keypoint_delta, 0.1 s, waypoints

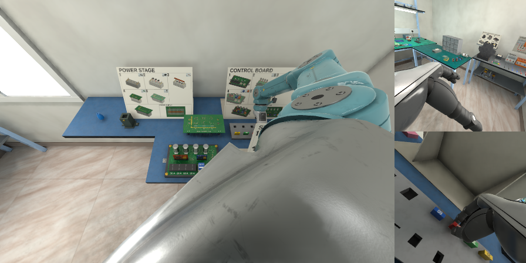R 337 626 415, 0 100 0, 1 0 -100, 2, tips 16 38 124, 21 55 126, 4 56 125. L -478 263 0, -60 64 47, 62 0 79, 96, tips 15 12 123, 21 -106 124, 4 -106 125. Base. Head -44 56. Camera 1448, 0 83 56, 100 0 0

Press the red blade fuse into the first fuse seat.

R500472501500500494500500502t502514494i499488496m500495498 L501501500 B500500500 E502499
